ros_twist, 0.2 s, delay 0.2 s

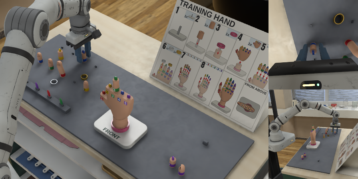R 600 419 910, 0 0 -100, -98 -22 0, 34. Camera -10 -684 1906, 44 58 -68, 79 -61 0

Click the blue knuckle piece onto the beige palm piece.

twist: {linear: {x: 0.000, y: 0.000, z: 0.000}, angular: {x: 0.00, y: 0.00, z: 0.00}}
gripper: {position: 0.000}
